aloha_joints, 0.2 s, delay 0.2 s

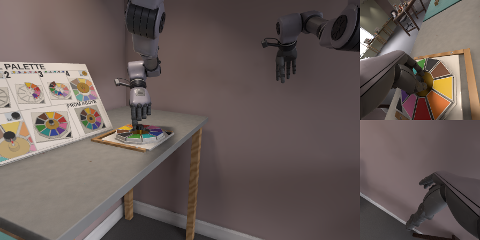R joints 4 -2 105 162 72 -171, 505 -191 241, 0 -17 -99, 98 -22 4, 96, tips 15 -12 123, 26 105 124, 5 106 125, -16 106 122, -40 102 103. L joints 13 13 54 23 -104 -167, 303 380 54, 0 -1 -100, 93 37 0, 8, tips 15 -30 125, 22 -64 127, 5 -43 77, -11 -40 66, -27 -38 59. Torso joints 717. Base. Camera -475 128 286, 96 10 -25, 12 -99 5
[0.230, 0.227, 0.945, 0.396, -1.824, -2.919, 0.09, 0.015, -0.030, 0.125, 0.022, -0.064, 0.127, 0.005, -0.043, 0.077, -0.011, -0.040, 0.066, -0.027, -0.038, 0.059, 0.062, -0.043, 1.836, 2.822, 1.252, -2.986, 1.00, 0.015, -0.012, 0.123, 0.026, 0.105, 0.124, 0.005, 0.106, 0.125, -0.016, 0.106, 0.122, -0.040, 0.102, 0.103, 0.717, 0.000, 0.000, 0.000]

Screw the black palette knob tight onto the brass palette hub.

[0.223, 0.226, 0.953, 0.397, -1.825, -2.916, 1.00, 0.015, 0.012, 0.123, 0.026, -0.105, 0.125, 0.005, -0.101, 0.126, -0.011, -0.040, 0.066, -0.027, -0.037, 0.060, 0.057, -0.039, 1.841, 2.825, 1.254, -2.986, 1.00, 0.015, -0.012, 0.123, 0.026, 0.105, 0.124, 0.005, 0.106, 0.125, -0.016, 0.106, 0.122, -0.040, 0.102, 0.103, 0.716, 0.000, 0.000, 0.000]
